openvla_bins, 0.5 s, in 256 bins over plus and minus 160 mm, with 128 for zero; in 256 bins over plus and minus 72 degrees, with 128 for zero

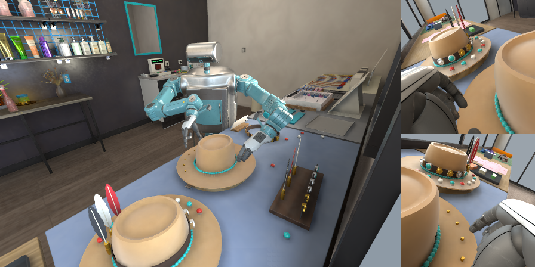R -36 44 898, 26 96 10, -65 25 -71, 61, tips 17 -4 124, 15 100 125, 7 44 74. L 171 106 740, -30 78 55, 66 -25 71, 20, tips 17 -22 107, 17 -72 108, 6 -43 74. Base. Camera 1320, -6 -90 -44

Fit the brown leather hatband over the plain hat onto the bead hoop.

128 128 128 128 128 128 188 126 127 128 128 130 127 128 128 128 128 128 128 128 128 128 53 128 128 128 128 128 128 128 128 128 128 128 128
